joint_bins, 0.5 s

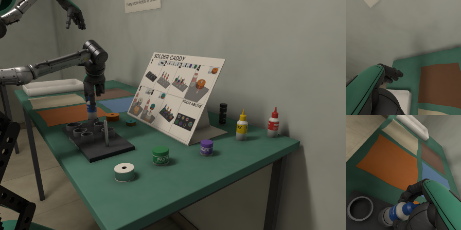R joints -35 14 42 126 67 -87 -65, 228 -367 91, 0 0 -100, 71 71 0, 27, tips 15 24 124, 23 67 125, 7 66 125, -10 43 56, -22 42 51. L joints 65 -10 -28 73 5 -101 30, 596 -20 379, 1 0 -100, -100 0 -1, 96, tips 15 12 123, 21 -106 124, 4 -106 125, -13 -107 122, -28 -104 102. Torso joints 374. Base. Camera -494 -948 334, 89 33 -30, 34 -94 0

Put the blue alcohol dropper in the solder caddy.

128 126 123 121 125 134 121 32 128 128 128 128 128 128 128 128 128 128 128 128 128 128 128 128 128 128 128 128 128 128 255 128 128 128 128 128 128 128 128 128 128 128 128 128 128 128 128 128 128 128
